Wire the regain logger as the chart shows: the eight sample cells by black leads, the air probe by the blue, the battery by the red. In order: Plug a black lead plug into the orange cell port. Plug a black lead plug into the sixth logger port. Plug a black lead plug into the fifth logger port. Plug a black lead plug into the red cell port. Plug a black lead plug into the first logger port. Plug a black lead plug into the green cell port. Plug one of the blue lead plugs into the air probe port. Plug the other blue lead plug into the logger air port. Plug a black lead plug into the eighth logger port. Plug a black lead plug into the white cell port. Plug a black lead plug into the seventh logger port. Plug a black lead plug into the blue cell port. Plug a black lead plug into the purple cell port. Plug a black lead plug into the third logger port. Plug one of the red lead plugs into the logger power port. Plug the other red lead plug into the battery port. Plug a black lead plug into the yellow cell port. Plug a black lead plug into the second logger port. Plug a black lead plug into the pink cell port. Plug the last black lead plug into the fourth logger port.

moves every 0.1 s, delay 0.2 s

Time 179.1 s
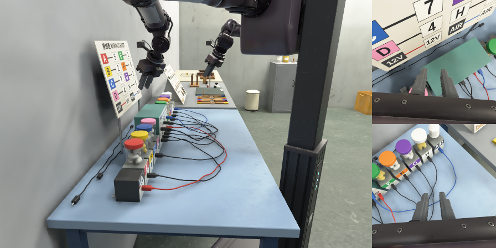C518 R526544608459585534563500577020e625495606 L451544518459585534563500577025e469462423

hold
hold
hold
L499502495500497500503
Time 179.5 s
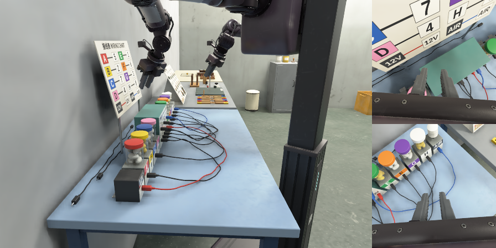C518 R526544609459585534563500577020e625495606 L452544518459585534563500577025e469462423

L498504490500494500500
L496507482499490499500
L494510475499485499500
L493512471499482499503
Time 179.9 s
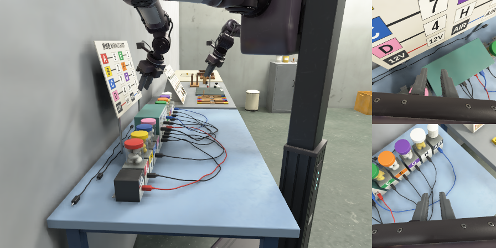C518 R526544609459585534563500577020e625495606 L450546514457585529556500583025e470463422

L493513470499482498500
L493513470499482498500
L493513470499481498500
L493513470500481499500
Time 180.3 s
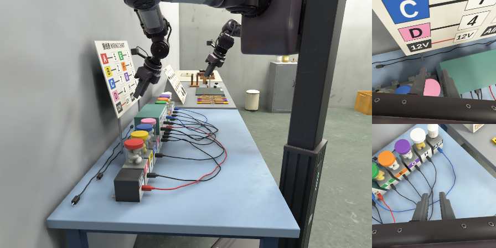C518 R526544608459585534563500577020e625495606 L447552501453587516531500595028e471465420

L493512470500482499500
L494513470499482498500
L493513470499482498500
L492513471500482498500e500500499
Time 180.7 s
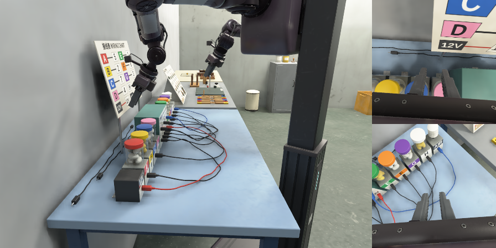C518 R526544608459585534563500577020e625495606 L443558487453588501502500600028e472466418

L491513471500481498500
L488513472500481499500
L487514472500482499500
L485514473501482499500
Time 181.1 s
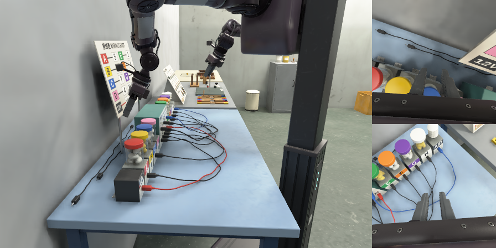C518 R526544608459585534563500577020e625495606 L438564475457589488474500596028e472467417

L484514473501482499500
L484513474501482499500
L484513475500481499500
L486514478500481499500
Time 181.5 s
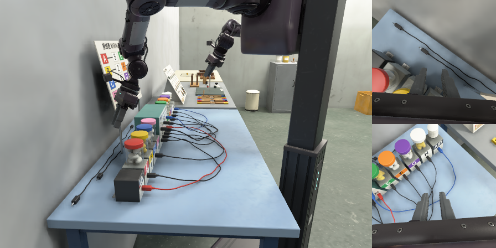C518 R526544608459585534563500577020e625495606 L430571463464590478448500585028e473469416

L489514481501482499500
L491514484501482499500
L493514486501482500500e492504518
L496515490501482500500e492507520
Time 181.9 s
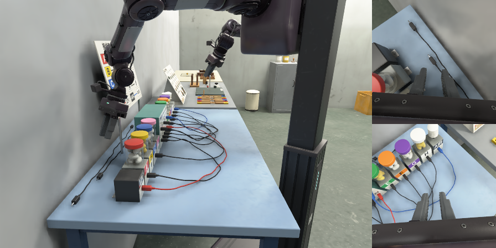C518 R526544608459585534563500577020e625495606 L424578454473591469425500566028e471472421

L498514493501482500500
L500515494500481500500
L499515496500481500500
L500516496501482500500
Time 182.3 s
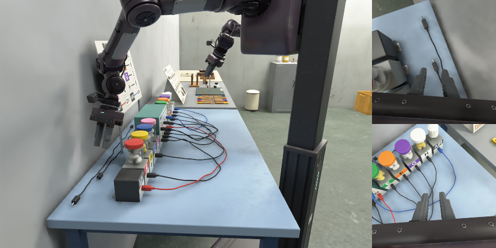C518 R526544608459585534563500577020e625495606 L423585450483592464409500542028e468475428

L500515495501482500500
L501513496500484500500
L501511498500487500500
L501508498500490500500
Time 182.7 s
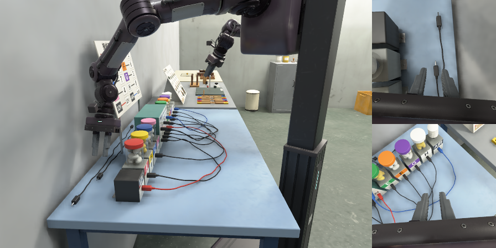C518 R526544608459585534563500577020e625495606 L422592448494592461401500516028e467481435

L501504498500494500500
hold
hold
hold
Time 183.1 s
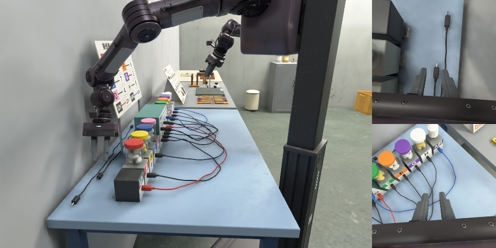C518 R526544608459585534563500577020e625495606 L422595448498592461400500506028e467484439

L501499500
hold
L501501500500500502500
L500503500501500505500
L498507501501501509500
L498511501501501512500
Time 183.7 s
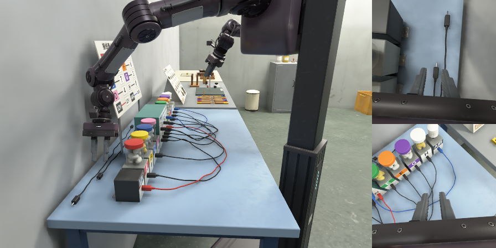C518 R526544608459585534563500577020e625495606 L421596448496592461400498506028e467484437

L499515502501501511500
L500518503500501508500
L500519502500500505500
L500519501
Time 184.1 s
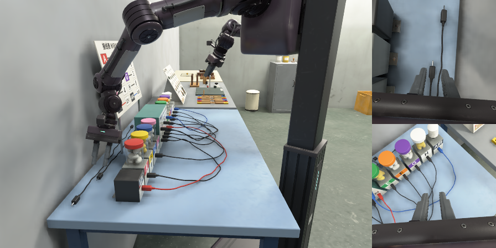C518 R526544608459585534563500577020e625495606 L420602449481591462402483507028e469486436

L500514499
L501507498
L501502498
L501500499500501501500
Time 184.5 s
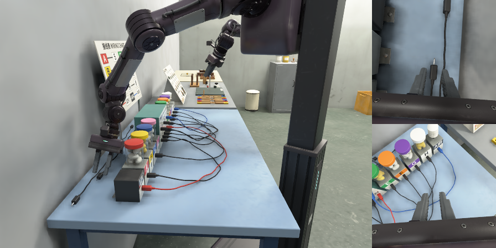C518 R526544609459585534563500577020e625495606 L420609449479590462402480507028e469491439

hold
L501499500500500500472
L501499500
hold
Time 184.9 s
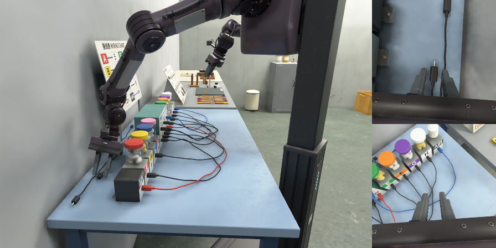C518 R526544608459585534563500577020e625495606 L420610448478590462402479507028e469491439

hold
hold
hold
hold
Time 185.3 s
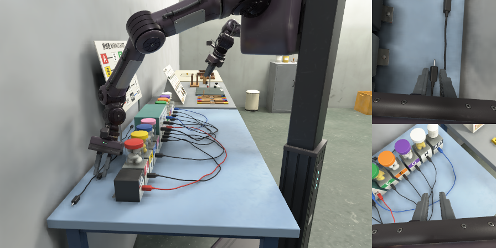C518 R526544608459585534563500577020e625495606 L420610449478590462402479507014e469491439

hold
L501495500
L501489500
L501481498500501500500e497486493
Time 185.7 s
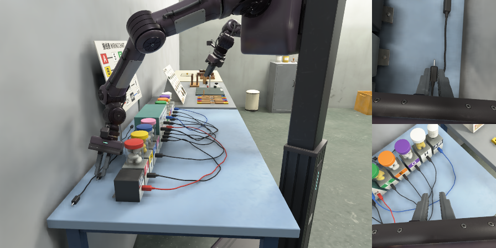C518 R526544608459585534563500577020e625495606 L420609449478590462402480507013e469490438

L501474496500502500500
L501471494500504499500
L501473491499506498500
L500475488498509498500
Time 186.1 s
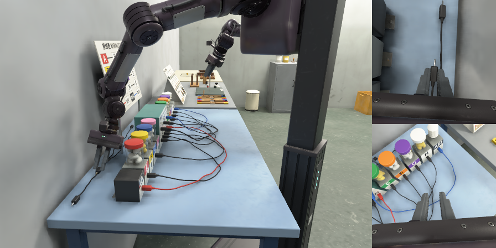C518 R526544608459585534563500577020e625495606 L420601448477590463403480510013e469483431

L500477486498511497500
L500478485498511497500
L500477485498511498500
L500477486498511498500
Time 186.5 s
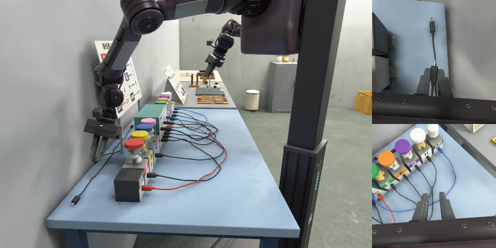C518 R526544608459585534563500577020e625495606 L419590442476590464404484524013e471476422

L500477486498511498500
L500477486498511498500
L500477485497511498500
L500477485497511499500
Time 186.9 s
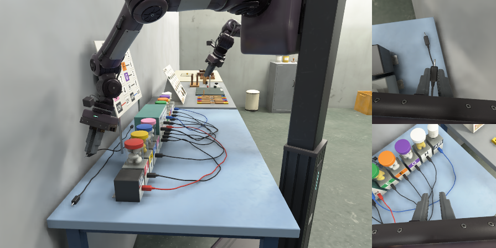C518 R526544608459585534563500577020e625495606 L419580436473590466410488541013e475470412

L500475484497510500500
L500471480496508501500
L499467478495505503500
L499464475494503506500
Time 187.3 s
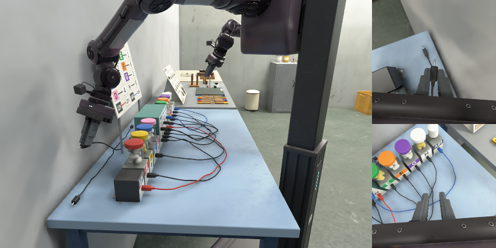C518 R526544608459585534563500577020e625495606 L418569429468589467417491556013e483466402

L499460473493502508500
L499459472493501509500
L499458472494501509500e527500480
L499458472494501509500e528502482
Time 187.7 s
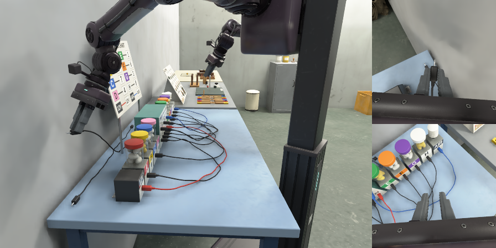C518 R526544608459585534563500577020e625495606 L417553417458582461421489560013e493464393

L499459472494501509500e527501484
L499459472494501510500e529500486
L499458472494501510500
L499457472494501510500
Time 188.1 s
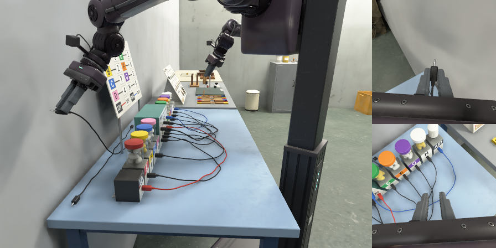C518 R526544608459585534563500577020e625495606 L416534405447572455424484563013e507464385

L499458472494502510500
L499458473495502510500e532499492
L499458473495501510500e529500494
L499458475495501510500e526497495
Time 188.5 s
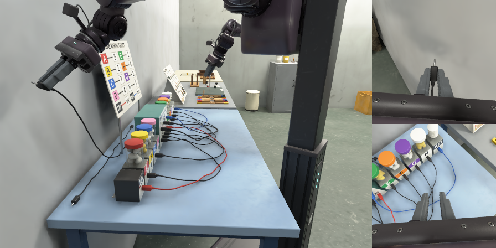C518 R526544608459585534563500577020e625495606 L415516392436559450429478567013e522463380

L500458478494501510500e524496496
L500459482493499509500
L500461486493497509500
L501463489493495509500
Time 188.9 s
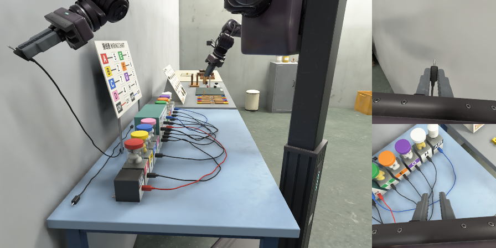C518 R526544608459585534563500577020e625495606 L414497381428544447433474569013e532462378

L501464491492494508500e496499501
L501465493491494507500e493500501
L502466493492494507500e493498500
L502471494493495506500e494496501
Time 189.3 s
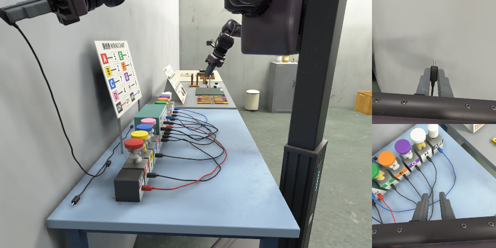C518 R526544608459585534563500577020e625495606 L413481376428528437431473567013e531461378

L502477496494497505500e497496500
L502483497496498503500e497497500
L502489498497498502500e496498499
hold
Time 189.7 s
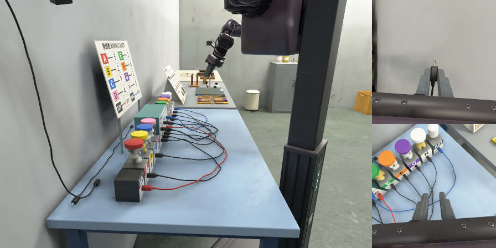C518 R526544608459585534563500577020e625495606 L413470374430516430429474565013e530460379

hold
hold
hold
hold
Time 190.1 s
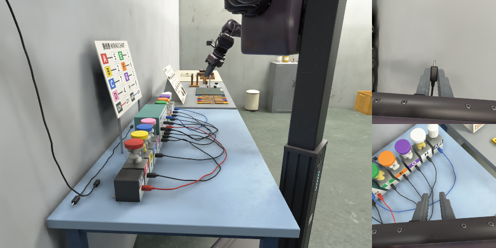C518 R526544608459585534563500577020e625495606 L413468374431514429428475565013e530459379

L503498500
L504498500
hold
L502498501
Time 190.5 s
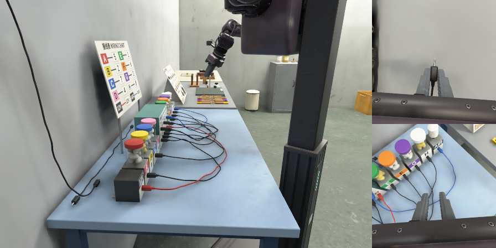C518 R526544608459585534563500577020e625495606 L413468374431514429428475565013e530459379

hold
hold
L506506500500500499500
L512515500501500497500
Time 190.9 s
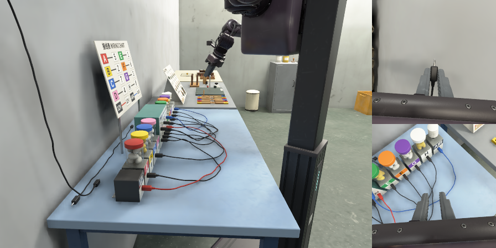C518 R526544608459585534563500577020e625495606 L413468374431514429428475565013e530460379

L519527500501500495500
L525538500502499493500
L529544501502499492500
L530547501502500492500e518495500
